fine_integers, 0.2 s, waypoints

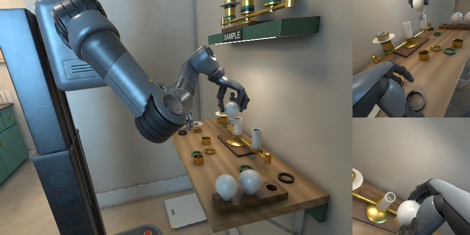R 535 -135 189, -1 0 -100, 96 -29 -1, 51, tips 17 13 124, 27 80 125, 6 80 125, -13 42 56. L 419 142 34, -27 -30 -91, -79 61 4, 47, tips 16 -3 123, 27 -89 124, 6 -44 75, -13 -40 66. Base. Camera 124 -769 421, 27 91 -33, 95 -31 -9
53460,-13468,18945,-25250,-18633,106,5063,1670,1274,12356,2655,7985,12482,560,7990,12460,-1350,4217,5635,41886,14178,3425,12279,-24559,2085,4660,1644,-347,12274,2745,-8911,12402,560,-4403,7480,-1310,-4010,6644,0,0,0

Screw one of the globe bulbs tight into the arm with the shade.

54420,-8265,19854,-23968,-20165,38,3599,1787,2711,12227,2651,7448,12421,560,7204,12363,-1331,4182,5703,41883,14177,3418,12276,-24555,2096,4612,1654,-335,12273,2703,-8819,12387,560,-4405,7492,-1312,-4010,6655,-1,0,0
